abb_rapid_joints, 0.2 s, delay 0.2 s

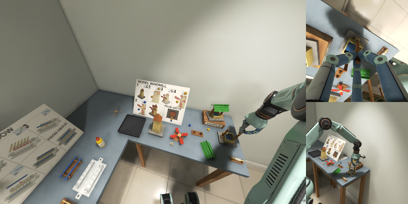R joints 45 29 92 9 52 150, 363 -371 136, 0 1 -100, -94 34 0, 3, tips 0 -9 146, 8 5 147, -9 5 147. Torso joints 230. Base. Camera 57 206 702, 72 -3 -69, -5 -100 0
MoveAbsJ [44.8,29.2,92.3,9.1,52.3,149.6], vmax, fine, tool0;
g_MoveTo 3.3;
Set_thumb [0.0,-9.1,146.5];
Set_index [8.1,5.2,146.9];
Set_middle [-8.8,5.0,147.1];
Set_torso [230.0];
Set_base [0.0,0.0,0.0];

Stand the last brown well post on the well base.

MoveAbsJ [44.7,30.1,92.5,9.2,51.1,149.4], vmax, fine, tool0;
g_MoveTo 0.0;
Set_thumb [0.0,-5.2,144.6];
Set_index [-3.7,2.2,140.8];
Set_middle [2.7,1.4,141.0];
Set_base [0.1,-0.1,0.0];
